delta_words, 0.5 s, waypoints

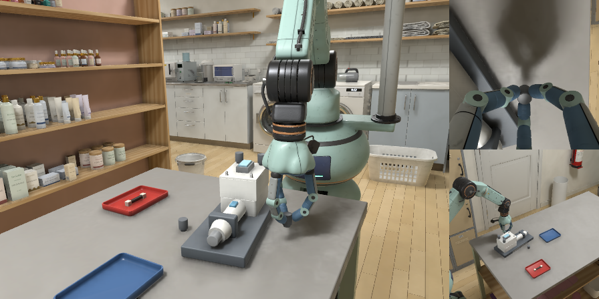R 112 293 607, 0 100 0, 28 0 -96, 14, tips 0 -14 146, 14 8 146, -13 8 146. Base. Camera 1145, -1 26 97, 100 3 0

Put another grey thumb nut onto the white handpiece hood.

R left 24 up 74 away 24 ccw 62 close 14t500510495i486493493m514491492 B500500500
